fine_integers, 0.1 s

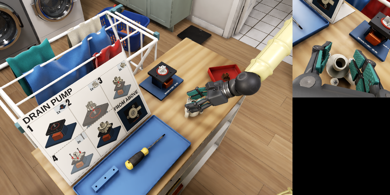R 610 -198 67, 68 29 -68, 39 -92 1, 56. Camera 418 387 817, 37 -51 -78, -80 -60 0
61012,-19777,6677,-26849,-5558,-11805,5643

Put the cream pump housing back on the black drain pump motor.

60965,-19850,6644,-26847,-5562,-11815,3439
